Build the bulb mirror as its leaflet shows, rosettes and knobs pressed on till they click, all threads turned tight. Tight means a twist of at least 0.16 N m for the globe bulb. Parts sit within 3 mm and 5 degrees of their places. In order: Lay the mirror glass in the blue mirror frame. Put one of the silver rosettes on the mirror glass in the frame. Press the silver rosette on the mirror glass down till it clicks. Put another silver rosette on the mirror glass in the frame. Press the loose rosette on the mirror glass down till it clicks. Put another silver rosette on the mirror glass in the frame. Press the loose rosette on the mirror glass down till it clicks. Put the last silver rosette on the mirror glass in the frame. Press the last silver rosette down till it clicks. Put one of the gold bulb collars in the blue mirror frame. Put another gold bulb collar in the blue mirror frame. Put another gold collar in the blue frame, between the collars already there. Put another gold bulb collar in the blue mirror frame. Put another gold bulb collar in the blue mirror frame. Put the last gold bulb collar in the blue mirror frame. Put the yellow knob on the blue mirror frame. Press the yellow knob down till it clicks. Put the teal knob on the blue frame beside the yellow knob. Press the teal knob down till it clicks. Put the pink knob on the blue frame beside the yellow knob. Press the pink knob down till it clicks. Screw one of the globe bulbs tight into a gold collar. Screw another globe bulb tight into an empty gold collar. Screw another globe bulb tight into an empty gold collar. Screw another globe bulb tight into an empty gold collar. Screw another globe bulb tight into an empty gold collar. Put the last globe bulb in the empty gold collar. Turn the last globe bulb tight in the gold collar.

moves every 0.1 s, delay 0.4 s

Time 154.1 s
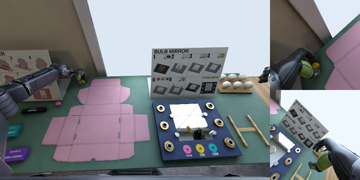C552 R620576316500600500480500598045t515517624i524577625m506577625r490540566l479539559e632545220 L408649385500600500490500401019t516470624i523438625m506436625r491460563l479460557e394573291 E500552

L500492499
L503486498r499499498l500499498
L512481494
L522479489500501500500
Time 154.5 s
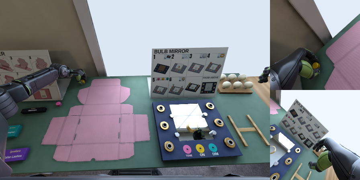C552 R620576316500600500480500598045t515517624i524577625m506577625r490540566l479539559e632545220 L408649385500600500490500401018t515471624i524439625m506436625r491460559l479460554e394573291 E500552

L534480484500502500500r500499499l500499499e491486496
L542484480500502500500t500491498m500506498
L547486478499502500500t500490497i499504499r500498499
L546487478499502500500t500488497i499505499m500507498
